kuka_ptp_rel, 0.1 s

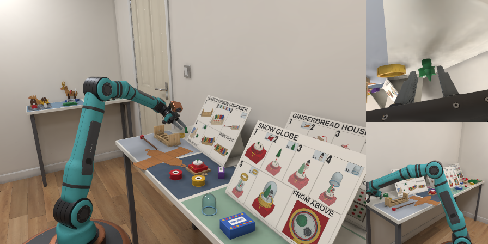R joints -8 20 94 -56 76 111, 843 -73 857, 10 -80 -60, 99 12 0, 39. Camera -527 -1125 1366, 77 59 -26, 60 -80 -4

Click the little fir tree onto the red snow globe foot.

PTP_REL {A1 0.14, A2 0.35, A3 0.10, A4 -0.27, A5 0.14, A6 0.59}
